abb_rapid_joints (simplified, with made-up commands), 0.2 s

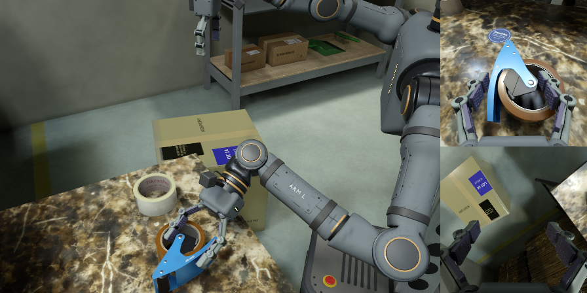R joints 103 -23 13 6 -115 25, 611 25 254, 0 0 -100, 0 100 0, 106. L joints -1 50 118 -8 -96 -106, 480 529 49, 36 79 -50, 91 -42 0, 82. Torso joints 510. Camera 267 949 651, 26 -76 -60, -95 -32 0
T_ROB_R: MoveAbsJ [103.2,-22.8,13.2,5.6,-115.2,24.6], v10, fine, tool0;
T_ROB_R: g_MoveTo 105.9;
T_ROB_L: MoveAbsJ [-1.1,49.9,118.1,-7.6,-96.1,-105.8], v10, fine, tool0;
T_ROB_L: g_MoveTo 82.0;
Set_torso [509.8];

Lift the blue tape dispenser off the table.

T_ROB_L: MoveAbsJ [-1.3,50.2,118.6,-7.4,-96.5,-105.6], v10, fine, tool0;
